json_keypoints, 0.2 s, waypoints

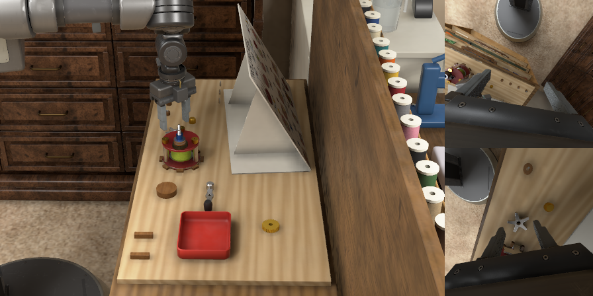R 476 -91 916, 0 0 -100, 91 40 0, 58. L 308 77 1149, 0 0 -100, 0 100 0, 110. Base. Camera 243 -1721 1912, 18 82 -55, 98 -22 -1
{"right": {"points": [476.4, -91.7, 1036.4, 440.5, -107.1, 916.4, 511.9, -75.6, 916.4]}, "left": {"points": [307.8, 76.7, 1268.8, 307.7, 141.7, 1148.8, 307.8, 11.7, 1148.8]}, "base": [0.0, 0.0, 0.000]}

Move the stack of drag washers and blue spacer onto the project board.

{"right": {"points": [475.7, -96.9, 1087.9, 449.4, -105.2, 967.9, 501.7, -87.8, 967.9]}, "left": {"points": [308.0, 77.3, 1269.2, 308.0, 142.3, 1149.2, 308.1, 12.3, 1149.2]}}
